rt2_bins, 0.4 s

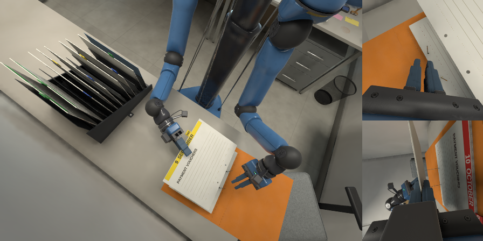R 527 242 122, 13 97 -18, 7 -19 -98, 6. L 465 472 88, 56 -8 -82, -38 -91 -17, 13. Base. Camera 681 260 760, -34 -19 -92, -69 71 11

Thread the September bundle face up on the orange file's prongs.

0 126 139 116 139 133 125 254 123 138 123 135 133 138 221 128 128 128
